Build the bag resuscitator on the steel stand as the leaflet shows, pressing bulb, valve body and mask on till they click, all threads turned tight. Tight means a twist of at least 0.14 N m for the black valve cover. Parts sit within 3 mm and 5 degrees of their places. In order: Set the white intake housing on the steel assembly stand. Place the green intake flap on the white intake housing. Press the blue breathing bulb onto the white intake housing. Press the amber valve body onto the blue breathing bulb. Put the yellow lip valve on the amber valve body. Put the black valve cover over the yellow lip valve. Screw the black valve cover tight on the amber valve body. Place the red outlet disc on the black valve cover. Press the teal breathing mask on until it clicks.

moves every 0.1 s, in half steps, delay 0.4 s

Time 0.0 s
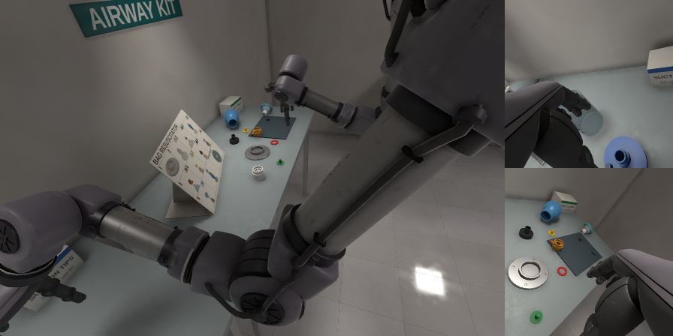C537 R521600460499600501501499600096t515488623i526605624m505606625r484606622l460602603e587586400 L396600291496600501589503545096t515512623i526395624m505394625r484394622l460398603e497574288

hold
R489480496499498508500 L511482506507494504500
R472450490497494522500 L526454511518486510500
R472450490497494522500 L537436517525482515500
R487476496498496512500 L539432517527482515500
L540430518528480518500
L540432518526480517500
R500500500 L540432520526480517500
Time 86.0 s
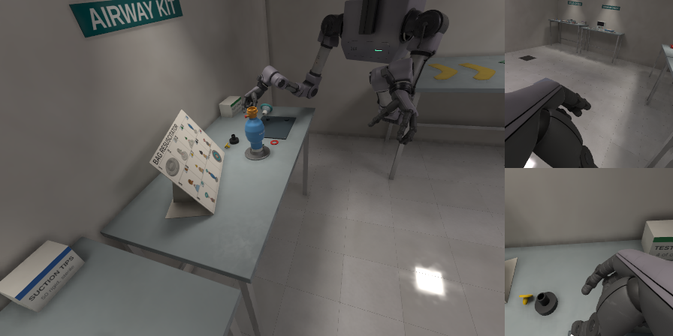C537 R479630554478577440418518554021t515522625i523571626m505544574r489540566l473537559e571629608 L597603419438574474461500592096t515512623i526395624m505394625r484394622l460398603e648629498

R478504474522468508500t500496501r500500501l500500501
R480504471522468508500m500500502l500500501
R480502471522470508500
R480504471522470508500
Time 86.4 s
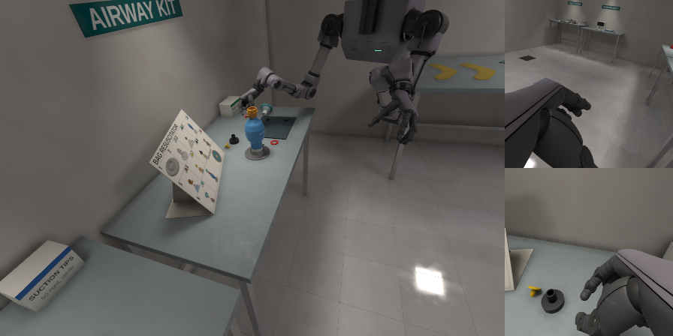C537 R474632549486585450407506537000t515536622i521558623m505544573r489540565l473538558e568628602 L597603419438574474461500592096t515512623i526395624m505394625r484394622l460398603e648629498

R478504474522470508500
R478504472522470508500
R480504471522470506500
R480504471522470506500
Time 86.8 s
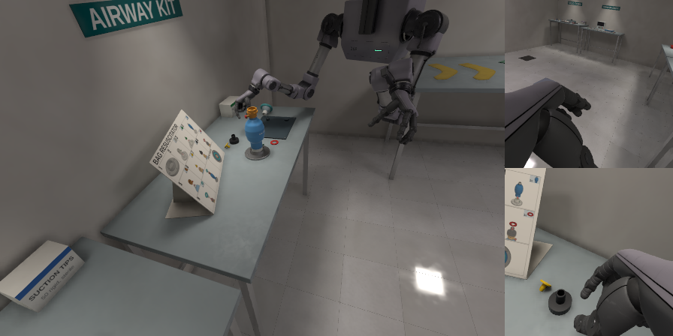C537 R470632543491592462401497515012t515528624i522565626m505544575r489540566l473537559e564626596 L597603419438574474461500592096t515512623i526395624m505394625r484394622l460398603e648629498

R480504471522470508500
R480504471522470508500
R482504471522470508500
R482504471522470508500
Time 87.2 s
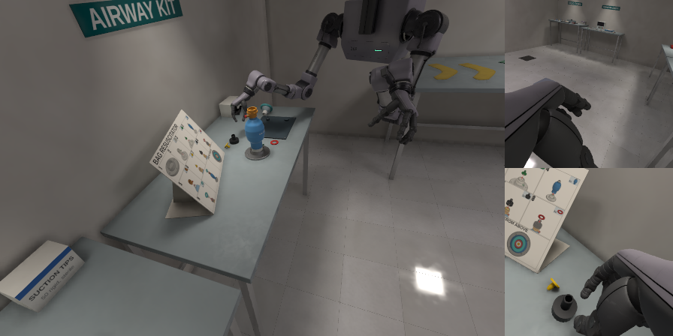C537 R466634538494597476401491490012t515528625i522566626m505544575r489540566l473537559e559622589 L597603419438574474461500592096t515512623i526395624m505394625r484394622l460398603e648629498

R480506471522470508500
R482506471520470508500
R482506473520468510500
R483510475519468512500
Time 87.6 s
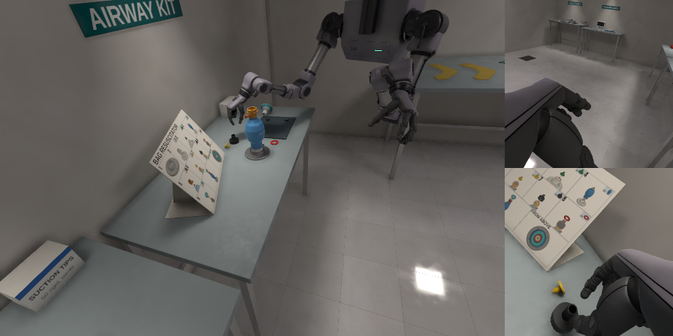C537 R462635532492599491406490467012t515528625i522566626m505544575r489540566l473537559e555618582 L597603419438574474461500592096t515512623i526395624m505394625r484394622l460398603e648629498

R485514475517468513500
R487516476515468515500
R487518478514468518500
R488520480512468518500
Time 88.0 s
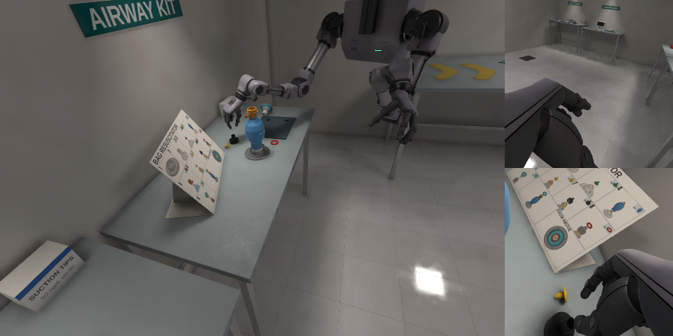C537 R457636527486599504417491445012t515528625i522566626m505544575r489540566l473537559e552614575 L597603419438574474461500592096t515512623i526395624m505394625r484394622l460398603e648629498

R488524482508468519500
R489526484506468521500
R491526487506470521500
R491526486506470521500
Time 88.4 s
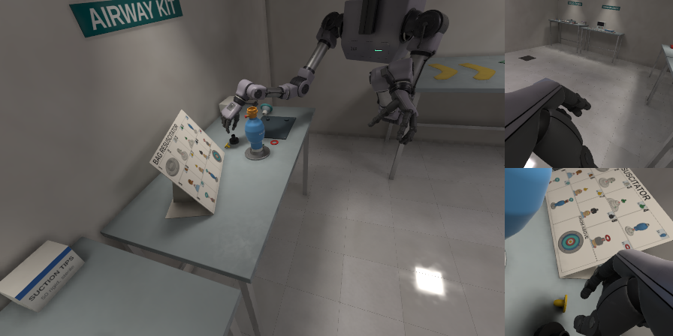C537 R453640521472595510436489424012t515528625i522566626m505544575r489540566l473537559e551611572 L597603419438574474461500592096t515512623i526395624m505394625r484394622l460398603e648629498

R491524486506470519500
R494514491504480511500
hold
hold
